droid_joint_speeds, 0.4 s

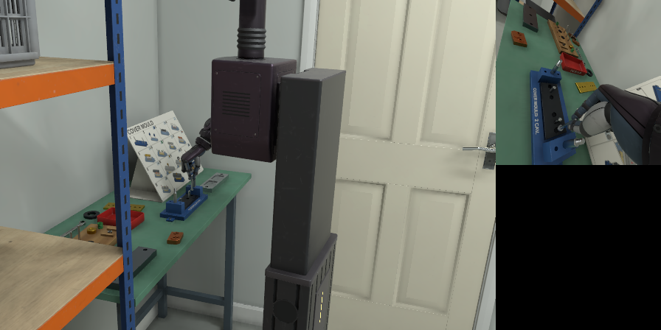R joints 44 67 -71 57 132 -51 -89, 446 -428 102, 0 0 -100, 62 78 0, 0, tips 12 29 105, 14 44 106, 5 37 61, -8 34 54, -18 33 49. Torso joints 798. Base. Camera -370 1015 663, 36 -88 -30, -92 -39 4

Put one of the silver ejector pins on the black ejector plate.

[-0.06, -0.11, 0.04, -0.21, 0.05, -0.04, -0.14, 1.00, 0.000, 0.000, 0.000, 0.000, 0.000, 0.000, 0.000, 0.000, 0.000, 0.000, 0.000, 0.000, 0.000, 0.000, 0.000, 0.000, 0.000, 0.000, 0.000]
